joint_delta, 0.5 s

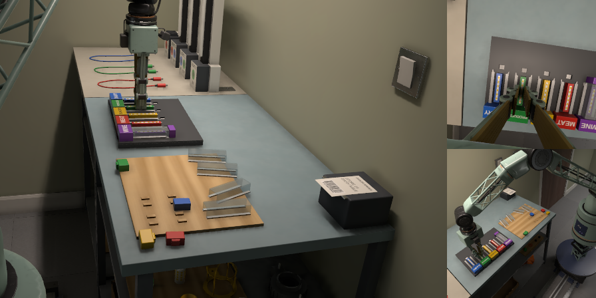R joints 7 54 71 0 54 66, 987 -111 913, 0 0 -100, -95 -30 0, 15. Torso joints 113. Base. Camera -480 -344 1438, 91 -2 -41, 1 -100 9

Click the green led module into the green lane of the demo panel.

R501499501501499499515 B500500500
